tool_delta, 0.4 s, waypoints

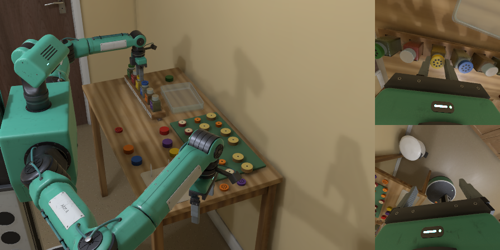R 51 870 906, 0 100 1, -37 0 -93, 110. L -239 1047 2034, 1 100 2, 42 1 -91, 36. Base. Camera 1154, 0 55 83, 100 -1 0

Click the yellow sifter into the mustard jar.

R499496499500500500500 L501499491499498501487 B500500500
